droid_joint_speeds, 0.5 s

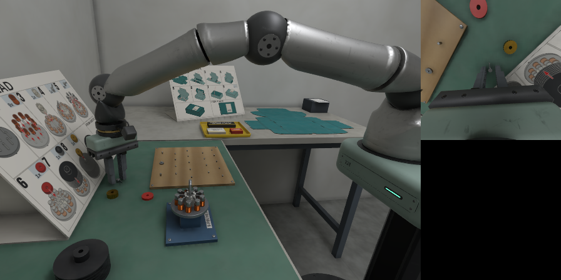R joints 0 72 -19 46 20 65 31, 744 -90 817, 0 1 -100, 72 69 0, 20. Torso joints 529. Base. Camera 588 476 1133, -14 -93 -35, -99 14 4

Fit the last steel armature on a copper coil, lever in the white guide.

[-0.03, -0.10, -0.01, 0.12, 0.00, -0.01, 0.01, 0.94, 0.000, 0.000, 0.000, 0.000]
